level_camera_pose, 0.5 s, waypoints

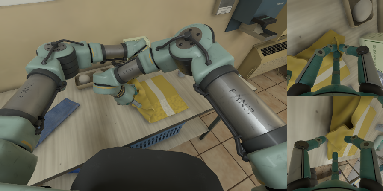R -49 511 394, 33 87 37, 90 -41 17, 56, tips 0 -36 147, 31 18 147, -31 18 147. L -82 501 544, -27 92 29, -47 -39 79, 6, tips 0 19 143, 5 3 146, -9 0 146. Base. Head 5 50. Camera 1451, 0 77 64, 100 0 0
R488628349533587537590459517056t500500500i500500500m500500500 L479625386473592529453461579006t500500500i500500500m500500500 B500500500 E500500

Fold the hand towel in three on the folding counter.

R487633350535584540582451530056 L479625386473592529453461579031t500479489i463515465m536515468
